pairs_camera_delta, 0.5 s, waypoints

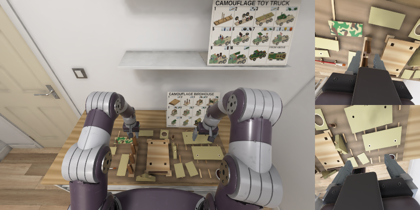R 267 196 724, 0 72 69, 100 1 -1, 94. L -159 203 818, 0 73 69, 100 1 -1, 40. Base. Camera 861, 0 -73 -69

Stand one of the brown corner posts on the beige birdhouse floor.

R: position x=+0 y=+0 z=+0 | L: position x=+0 y=+21 z=+22 rotation rx=+0.1 ry=-0.3 rz=-0.2 grip=-40 | base forward=+0 left=+0 turn_left=+0.0
